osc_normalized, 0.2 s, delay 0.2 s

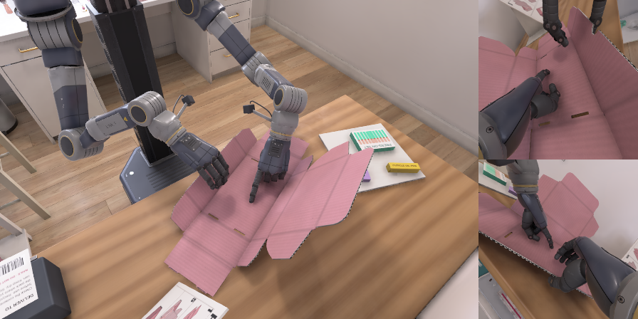R 568 -31 48, 30 13 -94, 87 37 33, 38, tips 15 19 125, 21 72 125, 4 72 125, -13 72 122, -28 74 109. L 617 105 -16, -1 0 -100, -59 81 0, 0, tips 30 -83 88, 27 -144 95, 5 -40 64, -10 -38 58, -22 -38 55. Base. Camera 948 -235 639, -51 38 -77, 57 82 2

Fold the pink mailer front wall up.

[0.002, 0.001, 0.006, -0.014, 0.012, 0.001, 0.50, 0.004, 0.007, -0.001, 0.000, 0.000, 0.000, 0.000, 0.000, 0.000, 0.000, 0.000, 0.000, 0.000, 0.000, 0.000, 0.001, 0.002, -0.001, 0.000, 0.000, 0.000, 1.00, 0.000, 0.000, 0.000, 0.004, -0.018, -0.006, 0.000, 0.000, 0.000, 0.000, 0.000, 0.000, 0.000, 0.000, 0.000, 0.000, 0.000, 0.000]
